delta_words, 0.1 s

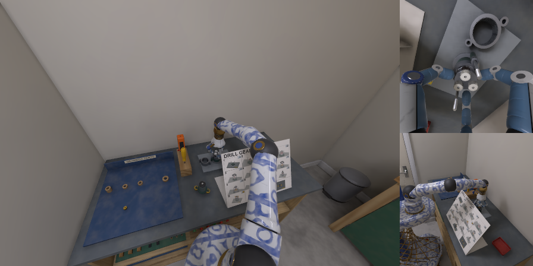R 118 680 645, 0 100 0, -25 0 97, 48, tips 0 -32 133, 27 16 132, -28 16 133. Base. Camera 752, 0 61 79, 100 0 0

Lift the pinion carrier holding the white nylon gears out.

R near 1 tipaway 0 open 1t500500500i500500500m500500500 B500500500
